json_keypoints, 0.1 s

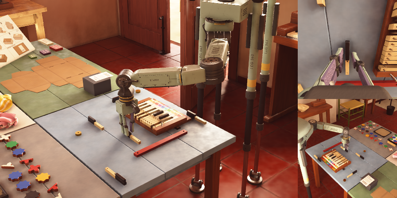R 719 -208 36, 0 0 -100, -93 36 0, 24. Base. Camera 2043 744 999, -76 -48 -45, -52 85 -3
{"arm": {"points": [719.0, -208.0, 156.4, 739.8, -216.2, 36.4, 698.7, -200.1, 36.3]}, "base": [0.0, 0.0, 0.000]}

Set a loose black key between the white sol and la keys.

{"arm": {"points": [719.0, -207.9, 154.3, 728.6, -211.8, 34.3, 709.9, -204.3, 34.3]}, "base": [-0.3, 0.0, 0.000]}
